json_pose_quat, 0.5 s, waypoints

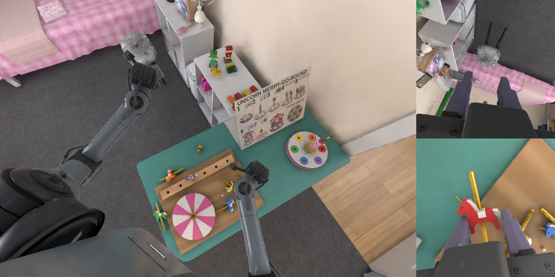R 407 -60 59, 6 -5 -100, -93 -36 -3, 48. L 482 513 302, 42 51 -75, -88 43 -20, 40. Base. Head 35 69. Camera 206 32 880, 30 21 -93, 58 -82 0
{"right": {"position": [0.407, -0.060, 0.059], "rotation": [0.006, 0.824, -0.566, 0.038], "gripper": 0.048}, "left": {"position": [0.482, 0.513, 0.302], "rotation": [0.338, -0.523, 0.776, 0.102], "gripper": 0.040}, "base": [0.000, 0.000, 0.000], "head": [0.615, 1.200]}

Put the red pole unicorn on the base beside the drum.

{"right": {"position": [0.432, -0.028, 0.088], "rotation": [-0.139, 0.909, -0.354, 0.172], "gripper": 0.038}, "left": {"position": [0.469, 0.374, 0.282], "rotation": [0.285, -0.640, 0.710, -0.068]}}
